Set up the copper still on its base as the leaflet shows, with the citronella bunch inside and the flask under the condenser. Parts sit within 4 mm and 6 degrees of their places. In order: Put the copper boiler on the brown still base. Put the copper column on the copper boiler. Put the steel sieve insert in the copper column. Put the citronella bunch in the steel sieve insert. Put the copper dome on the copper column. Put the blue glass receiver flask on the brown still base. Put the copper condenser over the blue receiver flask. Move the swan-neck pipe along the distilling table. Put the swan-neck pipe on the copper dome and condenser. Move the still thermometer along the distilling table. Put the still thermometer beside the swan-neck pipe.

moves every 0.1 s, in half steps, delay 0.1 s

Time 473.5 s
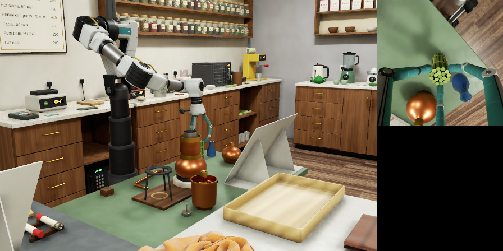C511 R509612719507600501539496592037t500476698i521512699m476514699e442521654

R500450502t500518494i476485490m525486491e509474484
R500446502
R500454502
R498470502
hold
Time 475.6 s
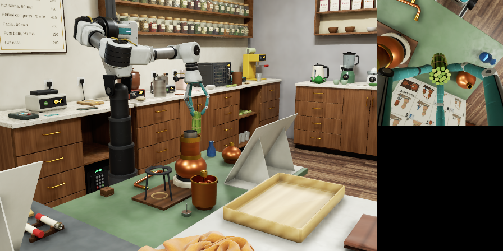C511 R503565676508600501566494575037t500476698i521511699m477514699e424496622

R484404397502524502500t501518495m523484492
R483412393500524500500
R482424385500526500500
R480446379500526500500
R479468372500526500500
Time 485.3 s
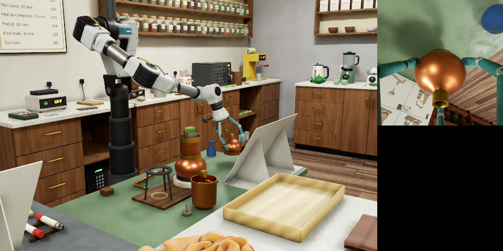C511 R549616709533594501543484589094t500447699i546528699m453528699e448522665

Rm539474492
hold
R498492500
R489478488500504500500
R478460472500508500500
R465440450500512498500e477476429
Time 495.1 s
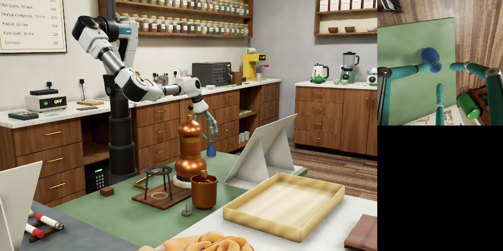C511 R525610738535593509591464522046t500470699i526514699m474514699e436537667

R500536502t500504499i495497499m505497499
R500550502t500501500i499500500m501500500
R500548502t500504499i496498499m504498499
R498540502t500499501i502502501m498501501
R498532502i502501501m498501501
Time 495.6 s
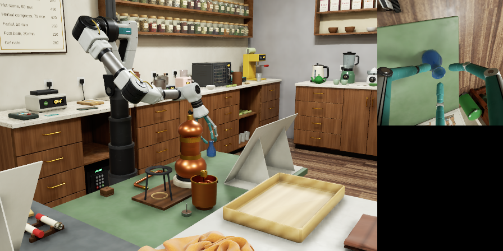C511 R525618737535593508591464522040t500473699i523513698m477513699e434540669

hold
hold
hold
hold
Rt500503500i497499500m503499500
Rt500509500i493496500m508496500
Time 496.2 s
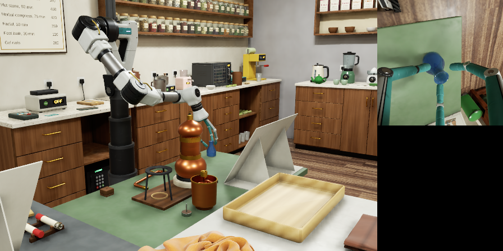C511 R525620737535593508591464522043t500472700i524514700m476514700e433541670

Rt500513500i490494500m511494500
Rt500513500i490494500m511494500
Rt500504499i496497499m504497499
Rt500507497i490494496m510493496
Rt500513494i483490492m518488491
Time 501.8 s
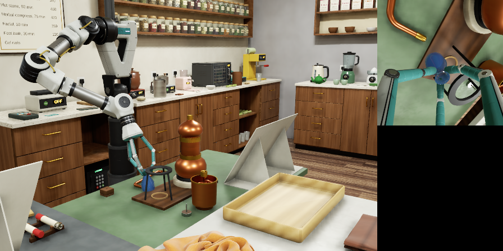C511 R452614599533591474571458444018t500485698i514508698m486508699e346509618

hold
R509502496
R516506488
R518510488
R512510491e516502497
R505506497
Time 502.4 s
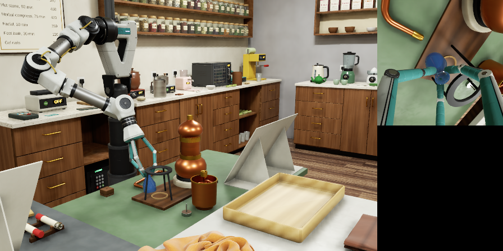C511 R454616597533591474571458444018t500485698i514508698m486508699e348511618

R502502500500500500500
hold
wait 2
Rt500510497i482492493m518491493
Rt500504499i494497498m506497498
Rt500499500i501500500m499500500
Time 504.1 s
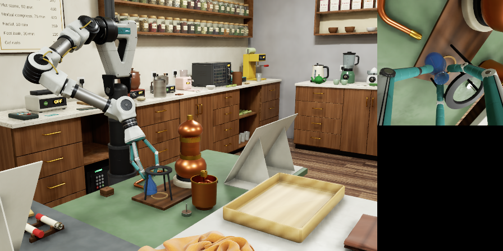C511 R455617597533591474571458444033t500477699i520512699m480512699e349510617

R481500518m499500500
R476502521
R469508525497500497500
R465518528494500493500
R467536529489500486500
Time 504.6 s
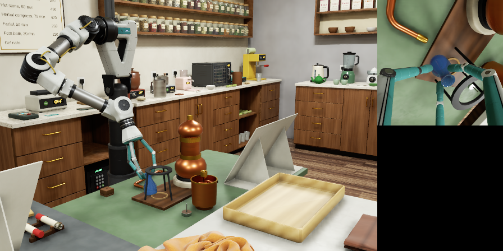C511 R450618600534590473571457444035t500476700i520512700m479512699e344510619

R473550526486500481500
R483558518488498484500
R494554509492498490500
R501538504
R502520502497500497500
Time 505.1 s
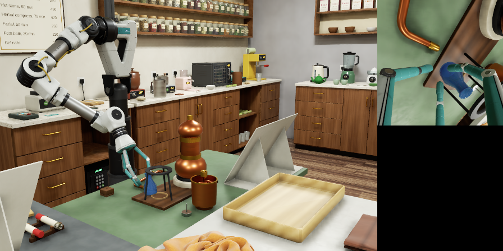C511 R447628603542585467567447448035t500476700i520512700m479512699e341517624

hold
hold
hold
hold
R505496497t500505500i495497500m504498500
R512494491
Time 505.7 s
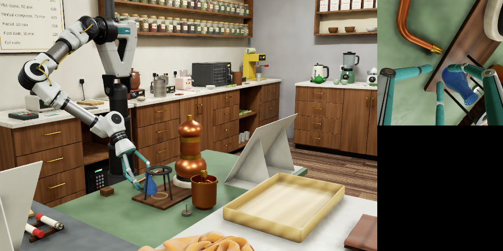C511 R447629603543584467566446448034t500477700i520512700m479512699e341518624

R517494486t500505500i495497500
R519496486t500504500i497498500m504498501
R521496485
R521496485t500504499i495497498m504498499
R521498485t500509497i489493496m510494496
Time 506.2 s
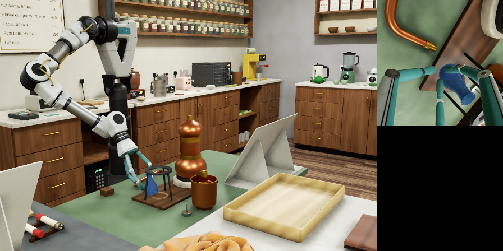C511 R451629600543584467566446448020t500484699i514508700m485508700e344519624

R522498487t500500501i500500501m501500500
R521496485t500497501i504502501e519500492
R519496486i506504502
R518496488
R516498490
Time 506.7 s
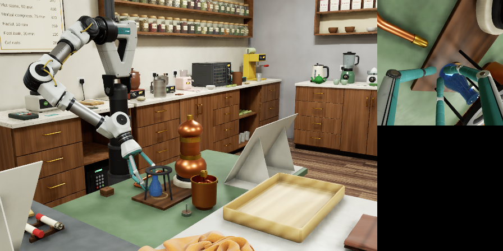C511 R455629596543584467566446448017t500485699i513507699m487508700e347520622

R515498493
R514498491
R514496491
R512496491
hold
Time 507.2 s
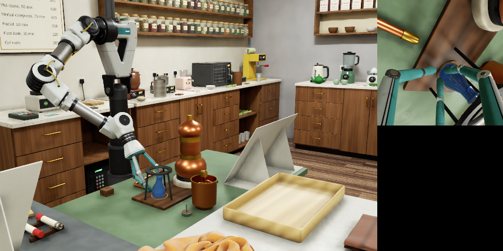C511 R458629594543584467566446448018t500484699i513508699m487508700e350520622

R502496502
R483492516
R465486530
R451482539
R450480541
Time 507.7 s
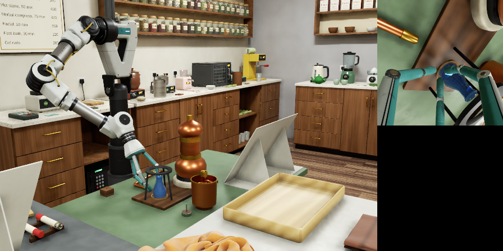C511 R455628596543584467566446448018t500484699i513508699m487508700e346519622

R463484530
R481490518
hold
hold
hold
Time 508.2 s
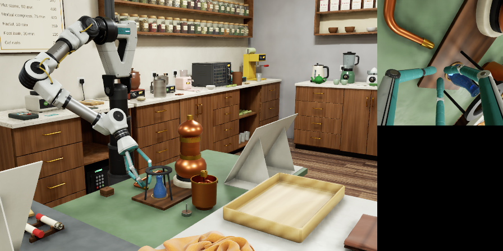C511 R450626600543584467566446448018t500484699i513508699m487508700e342517623

R495472503498496500500t500497500i503502500m497501500
R489444504498490500500t500492500i508504500m492504500
R482408504496486499500t500487500i512507500m488507500e461426480
R477384505496482499500t500484500i514508500m485509500
R473370508496480499500t500483500i515509500m485509500
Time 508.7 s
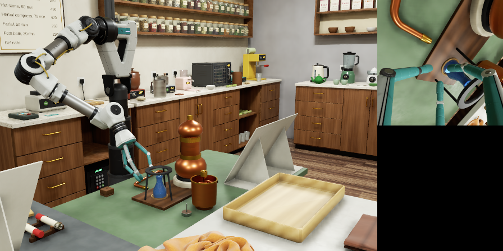C511 R448614601545583468569444454045t500471699i525514699m475514700e337508620

R471362508496480499500t500483500i515509500m485509500
R471358508494478499500t500483500i516509500m485509500
R471356508494478499500t500483500i516509500m484509500
R471356508494478499500t500483500i516509500m484509500
R473356508494478499500t500486500i513507500m487507500
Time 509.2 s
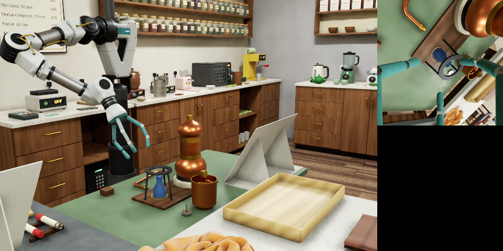C511 R442586602550582472575442467101t500443700i549528700m451529700e325486620

R479356508494478501500t500491500
R491358508494478501500
R515362505495476503500i501501500
R543370501493476504500
R576386500493476506500
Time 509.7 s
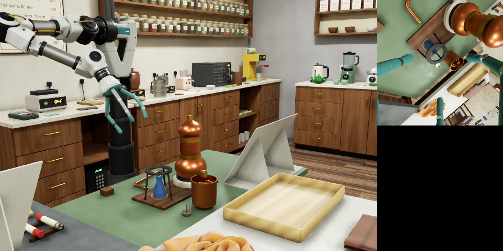C511 R442558602554581476579442481119t500434700i557533700m443533700e318470623

R600404499491478508500
R618422497491480508500
R628436495492482510500e617590444
R635448492492482510500e638584446
R638460487490482512500e651572451
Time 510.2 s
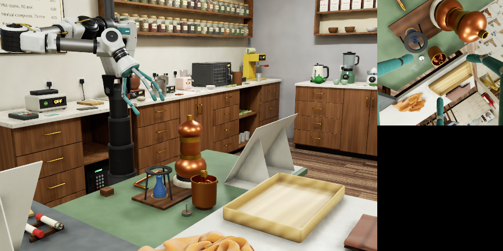C511 R465543601552583479584446496119t500434700i557533700m443533700e336486614

R634488478489482515500e653560461
R625520465489482517500
R607556455490484519500
R587582447492484520500
R568600443492486520500
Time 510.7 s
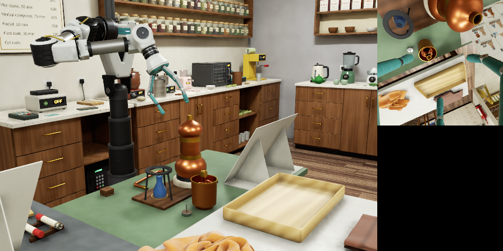C511 R489549593544587480590457510119t500434700i557533700m443533700e366497609

R557610441492488518500
R551614442492488518500
R551616442492488518500
R551616442492488518500
R549616443490488519500
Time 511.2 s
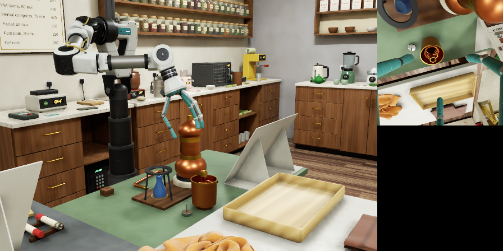C511 R500572581534592480593470520119t500434700i557533700m443533700e385505611

R547612443492488518500e604524529
R544604448492490518500
R538586455493492514500
R529568465492494512500
R516540480
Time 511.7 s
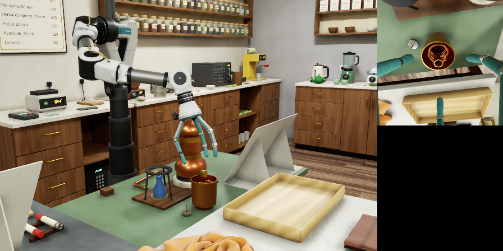C511 R508593570524595478594482528119t500434700i557533700m443533700e405509618

R509518492497498503500
hold
hold
R498498502
hold
R498510502t500502500i498499500m501499500
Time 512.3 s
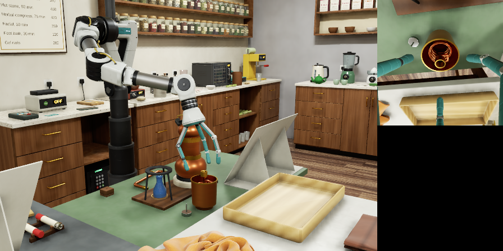C511 R509596569523595477594484529119t500434700i557533700m443533700e408510619

R499534504t500508500i490494500m510495500
R499558504t500502500i498499500m502499500
R499576504500502500500i501501500m499501500
R499582504
R499580504
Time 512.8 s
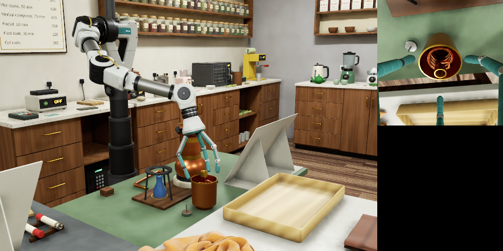C511 R509607569523595477595484528114t500437700i555532700m445532700e411515623

R499568504
R498550502
R498532502
R498516502
hold
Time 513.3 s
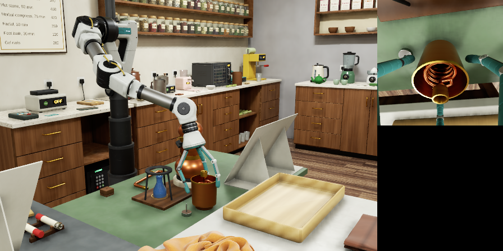C511 R509618569523595477595484528114t500436700i555532700m445532700e416519628

hold
R499496504
hold
Rt500503500i498499500m501499500
Rt500508500i493496500m506496500
Rt500512500i490494500m509495500
Rt500512500i490494500m510495500
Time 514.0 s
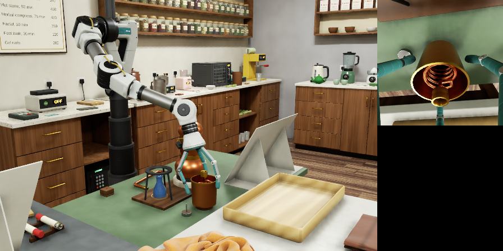C511 R509618569523595477595484528105t500442700i551530700m448530700e416519628

Rt500505500i491495500m510495500
Rt500506499i492495499m507496499
Rt500521497i473483496m524486496
Rt500536493i456473489m541476490
R498494502t500540492i451470486m546474487
R498486502m544474487
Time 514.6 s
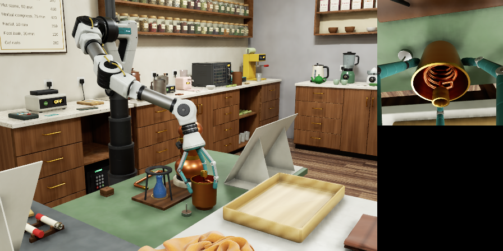C511 R509619569523595477595484528089t500450698i545528699m458526700e416519629

R500476502t500536493i453470487m542474488
R500460502t500534494i456471488m540475489
R498446502t500533494i457472489m539476490
R497436505i458472489m538477490e482476473
R499438504t500532495m537477491e485474477
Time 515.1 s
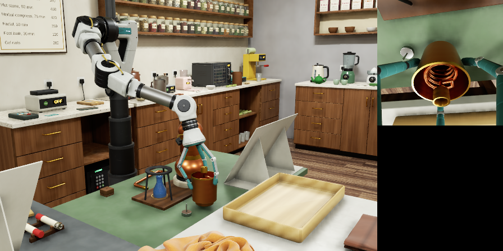C511 R509612568523595477595484528089t500450698i545527699m458526699e413517625

R497454505e492482483
Re498490492
hold
hold
hold
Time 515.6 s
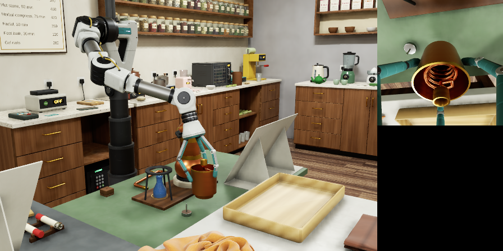C511 R509608568523595477595484528089t500450699i546527699m458526700e411514623

hold
hold
R499490504
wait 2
R499490504
hold
Ri459471489m537478491
hold
R497490505
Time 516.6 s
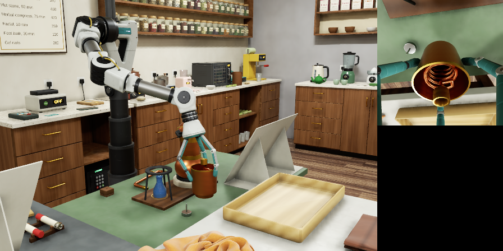C511 R509607569523595477595484528089t500449699i546527699m458526700e411514623

R490470508500502500500
R482448512
R471418516500504500500
R461398520500506500500
R448390525502508502500
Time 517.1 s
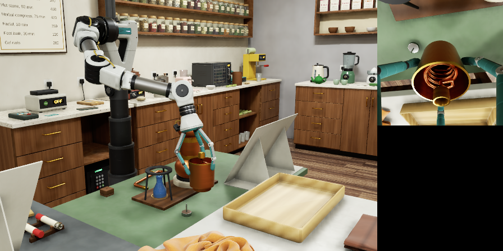C511 R505597570523595477595484526089t500449699i546527699m459526700e403511618

R435392532502510502500
R417408540502510502500i458473490m535477491e405466465
R402430547502510502500e391470470
R389460554502510502500e385478479
R383486558502510502500t501532495i458472489m536477491e385486488
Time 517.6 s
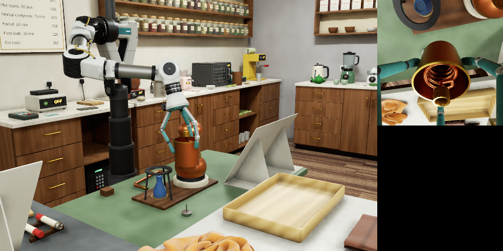C511 R489581577521595476597484519089t500449699i546527700m458526700e383505611

R387504557502508502500e390488495
R394512551502508502500
R411512543
R432510535502504502500
R458504523
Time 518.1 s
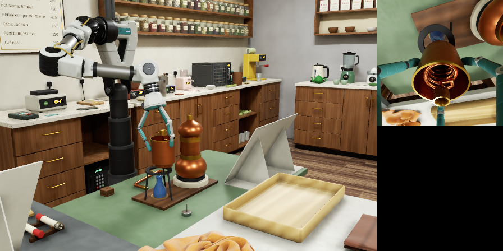C511 R469584586519595476598484514089t500449699i546527699m458526700e364504611

R479498515
R491496508500502500500
hold
hold
hold
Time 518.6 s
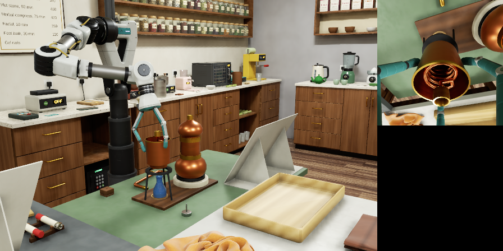C511 R466585587519595476598484513089t500449699i546527699m458526700e361503611

R498500502
R500508502t501533495i457472489m535477491
R500514502
R501516504
R499516504
R499516504
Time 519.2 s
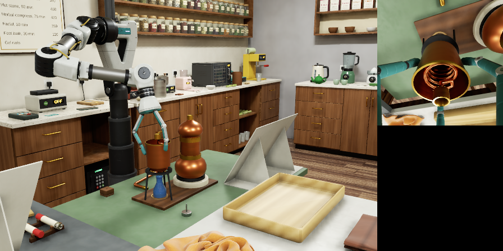C511 R466589587519595476598484513089t500449699i546527699m458525700e362505612

R499518504
R499516504
R499510504
hold
Rt501533495i457471488m534477491
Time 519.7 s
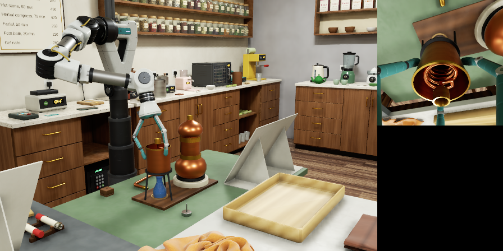C511 R466592587519595476598484513089t500449699i546527699m458525699e362506612

hold
Rt501532495i458472489
hold
R498498502t501516499i478485497m517488498
Rt500500501i500499500m500500501
R498496502t500499500i501500500m499500500
Rt500499500i501501500m499501500
R498484502t500499499i501501500m499501499
R500466502t500498500i502501500m498501500
R501442504t500492500i507503500m491505500
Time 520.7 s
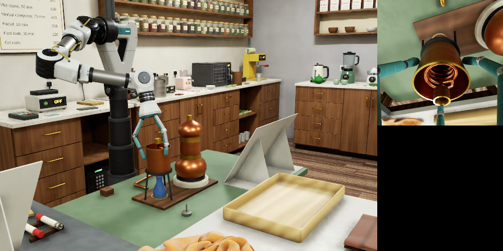C511 R466590587519595476598484513096t500446699i549529700m455527700e362506612

R501420504t500492501i508504500m491504500
R501408504i505502500m494503500
R501404504i500499500
R499410504i498498500
R499424504i498499500
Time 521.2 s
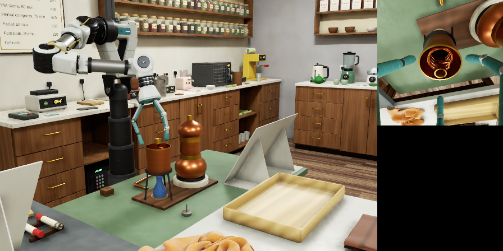C511 R466574587519595476598484513111t500438699i555531700m447531700e361500610

R498444502
hold
hold
R501494504
hold
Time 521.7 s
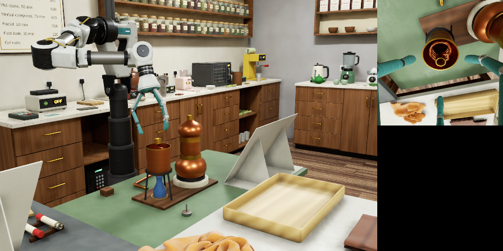C511 R466567587519595476598484513111t500438699i554531700m447531700e361498610

hold
hold
hold
hold
R500500502
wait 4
R497500513498490502500t500506500i495497500m504497500e496492499
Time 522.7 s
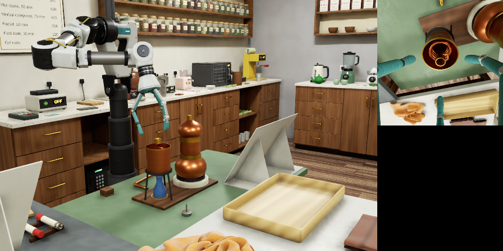C511 R466567587519595476598484513111t500438699i554531700m447531700e361498610

R493506524499480504500t500511500i490495500m509494500e492492500
R489510535498470509500t500512500i490494500m510494500e488494501
R485514544498462511500t500512500i490494500m510494500e484494501
R484518548496456511500t500512500i490494500m510494500
R482520551497452513500t500512500i490494500m510494500
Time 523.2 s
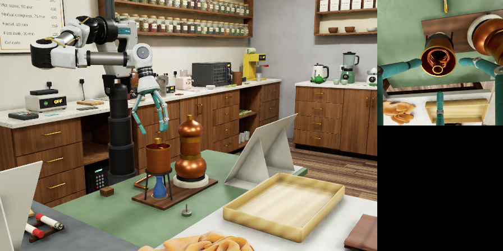C511 R464570593518596478594489533078t500456700i540523700m460523700e359497610

R483520553497452513500t500512500i489494500m511494500
R483520553497452513500t500512500i489494500m511494500
R483522553497452513500t500511500i489494500m511494500
R483522553497450513500t500504499i494497499m506497499
R481522555497450515500t500516496i480489494m520488494
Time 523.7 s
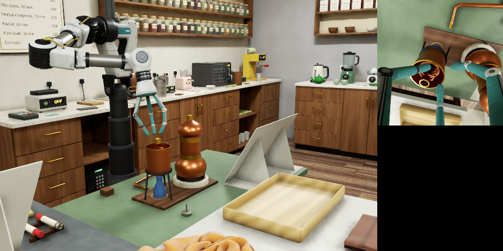C511 R460575604517597482578498563042t500473699i524514699m476514700e358497610

R483520555497450513500t500502500i498498500m502499500
R485522552497452513500t500509498i489493497m511493497
R484524550499452513500t500493502i508504503m492505503
R484528548499452513500
R485530544498450511500t500494502
